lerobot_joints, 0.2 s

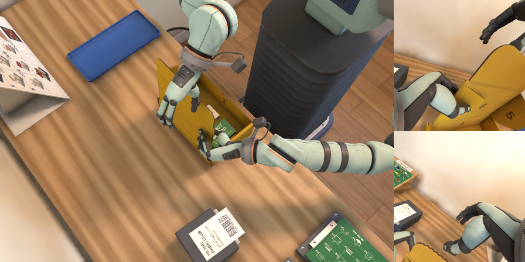R joints 92 29 -60 82 74 -92 103, 604 42 290, 17 21 -96, 98 -2 17, 51, tips 13 7 104, 18 71 105, 3 70 105. L joints 45 44 -39 93 91 -35 70, 566 62 169, -6 -95 -32, -99 2 14, 4, tips 11 -21 104, 18 -37 104, 3 -39 105. Torso joints 285. Base. Camera 790 319 979, -25 -31 -92, -76 65 -1
{"right_j1.pos": 91.8, "right_j2.pos": 28.6, "right_j3.pos": -59.5, "right_j4.pos": 81.7, "right_j5.pos": 74.5, "right_j6.pos": -91.9, "right_j7.pos": 102.9, "right_grip.pos": 63, "right_thumb_x.pos": 12.5, "right_thumb_y.pos": 7.1, "right_thumb_z.pos": 104.0, "right_index_x.pos": 18.0, "right_index_y.pos": 71.0, "right_index_z.pos": 105.0, "right_middle_x.pos": 3.5, "right_middle_y.pos": 70.4, "right_middle_z.pos": 105.2, "left_j1.pos": 45.2, "left_j2.pos": 44.3, "left_j3.pos": -38.7, "left_j4.pos": 93.1, "left_j5.pos": 91.1, "left_j6.pos": -35.2, "left_j7.pos": 69.9, "left_grip.pos": 5, "left_thumb_x.pos": 11.1, "left_thumb_y.pos": -21.3, "left_thumb_z.pos": 104.3, "left_index_x.pos": 17.8, "left_index_y.pos": -36.7, "left_index_z.pos": 103.5, "left_middle_x.pos": 3.0, "left_middle_y.pos": -39.2, "left_middle_z.pos": 104.9, "t1.pos": 285.2, "forward.pos": 0.0, "left.pos": 0.0, "turn_left.pos": 0.0}

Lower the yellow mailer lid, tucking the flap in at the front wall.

{"right_j1.pos": 91.7, "right_j2.pos": 29.4, "right_j3.pos": -59.8, "right_j4.pos": 85.3, "right_j5.pos": 76.6, "right_j6.pos": -95.1, "right_j7.pos": 106.1, "right_grip.pos": 63, "right_thumb_x.pos": 12.4, "right_thumb_y.pos": 7.4, "right_thumb_z.pos": 104.0, "right_index_x.pos": 18.0, "right_index_y.pos": 71.4, "right_index_z.pos": 104.4, "right_middle_x.pos": 3.5, "right_middle_y.pos": 70.3, "right_middle_z.pos": 104.7, "left_j1.pos": 51.4, "left_j2.pos": 45.4, "left_j3.pos": -43.0, "left_j4.pos": 87.6, "left_j5.pos": 104.5, "left_j6.pos": -46.7, "left_j7.pos": 85.6, "left_grip.pos": 7, "left_thumb_x.pos": 12.1, "left_thumb_y.pos": -21.3, "left_thumb_z.pos": 104.3, "left_index_x.pos": 17.8, "left_index_y.pos": -40.7, "left_index_z.pos": 105.5, "left_middle_x.pos": 3.0, "left_middle_y.pos": -39.8, "left_middle_z.pos": 104.9, "t1.pos": 285.2, "forward.pos": 0.1, "left.pos": 0.0, "turn_left.pos": 0.0}
